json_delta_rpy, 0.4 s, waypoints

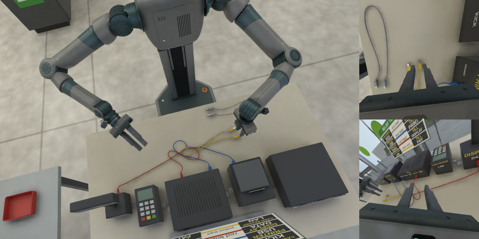R 578 -304 1003, 73 52 -44, 16 -76 -63, 36. L 606 201 925, 0 0 -100, 99 16 0, 26. Base. Camera 952 -88 2010, -42 0 -91, 22 97 -10

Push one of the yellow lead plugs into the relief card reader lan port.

{"right": {"position": {"x": -0.8, "y": 1.4, "z": -0.1}, "rotation": {"roll": 0.1, "pitch": 0.0, "yaw": 0.3}}, "left": {"position": {"x": -0.4, "y": 14.2, "z": -58.7}}, "base": {"forward": 0.1, "left": 0.0, "turn_left": 0.0}}
